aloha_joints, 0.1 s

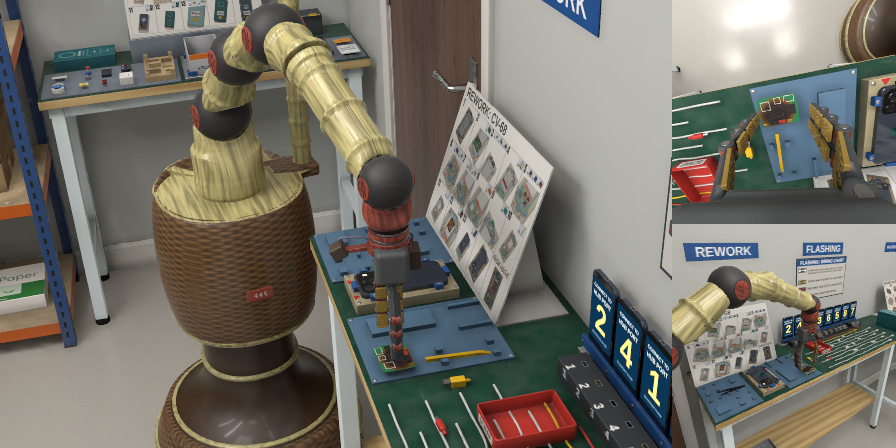R joints -6 42 11 60 1 67 -68, 777 88 856, -2 1 -100, -96 28 2, 80. Torso joints 68. Base. Camera 2009 -394 1782, -84 27 -48, 34 94 -7
[-0.112, 0.733, 0.201, 1.046, 0.011, 1.173, -1.180, 0.61, 0.068, 0.000, 0.000, 0.000]

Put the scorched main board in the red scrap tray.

[-0.107, 0.754, 0.205, 1.032, 0.009, 1.151, -1.300, 0.61, 0.068, 0.000, 0.000, 0.000]
